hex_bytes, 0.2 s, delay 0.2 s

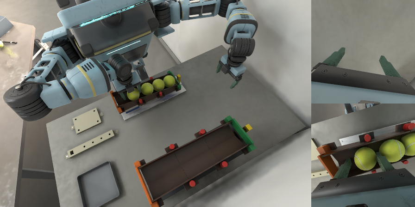R -167 666 405, 1 100 0, 89 -1 45, 74. L 311 683 488, 0 100 1, 45 1 -89, 104. Base. Camera 794, -6 89 46, 100 7 0

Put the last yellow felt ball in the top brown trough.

8028027E98008008005438008008008008008000EC800800800
